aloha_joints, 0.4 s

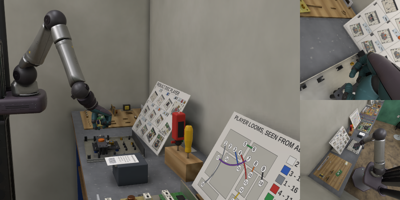R joints 46 41 -8 108 -111 -44 43, 412 -267 892, 2 -4 -100, 89 46 0, 5, tips 18 32 107, 18 61 108, 7 44 69, -10 41 62, -21 40 57. Torso joints 719. Base. Camera 225 -1802 1368, 26 94 -21, 96 -26 1
[0.795, 0.717, -0.137, 1.886, -1.940, -0.775, 0.754, 0.05, 0.018, 0.032, 0.107, 0.018, 0.061, 0.108, 0.007, 0.044, 0.069, -0.010, 0.041, 0.062, -0.021, 0.040, 0.057, 0.719, 0.000, 0.000, 0.000]

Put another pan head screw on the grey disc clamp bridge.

[0.634, 0.625, 0.024, 2.099, -1.584, -0.516, 0.662, 0.09, 0.018, 0.030, 0.107, 0.017, 0.064, 0.108, 0.007, 0.044, 0.074, -0.010, 0.041, 0.064, -0.021, 0.039, 0.059, 0.719, 0.000, 0.000, 0.000]
